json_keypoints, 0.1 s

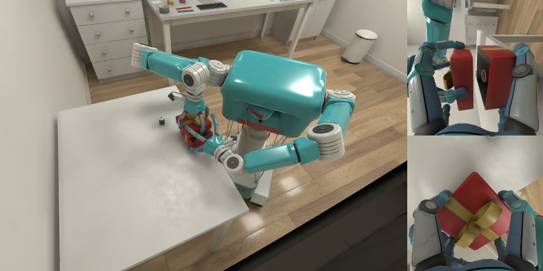R 368 -263 835, 0 -2 -100, -81 58 -1, 104, tips 0 -60 124, 59 0 123, 0 58 123, -58 0 123. L 392 -224 808, -56 -81 -14, -53 49 -69, 126, tips 0 83 117, 85 0 116, 0 -83 117, -80 0 120. Camera 903 -53 1432, -62 -19 -77, -35 94 5
{"right": {"points": [367.9, -260.9, 954.9, 418.1, -299.3, 835.4, 317.2, -226.5, 834.4], "thumb": [0.0, -59.7, 123.6], "index": [58.6, 0.0, 123.3], "middle": [0.0, 58.2, 123.3], "ring": [-58.2, 0.0, 123.3]}, "left": {"points": [459.6, -126.8, 825.2, 353.2, -188.9, 757.7, 430.5, -259.9, 859.2], "thumb": [0.0, 83.4, 117.1], "index": [85.2, 0.0, 116.0], "middle": [0.0, -83.2, 116.7], "ring": [-80.3, 0.0, 119.6]}}

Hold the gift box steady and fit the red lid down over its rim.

{"right": {"points": [371.0, -248.1, 955.5, 415.3, -282.0, 835.9, 326.3, -218.0, 835.1], "thumb": [0.0, -48.0, 124.6], "index": [38.8, 0.0, 124.1], "middle": [0.0, 39.4, 124.1], "ring": [-38.5, 0.0, 124.0]}, "left": {"points": [459.2, -127.0, 825.5, 352.8, -189.1, 757.9, 430.0, -260.1, 859.6], "thumb": [1.0, 81.9, 118.4], "index": [85.3, 0.0, 115.9], "middle": [0.0, -83.3, 116.6], "ring": [-78.1, 0.0, 120.8]}}
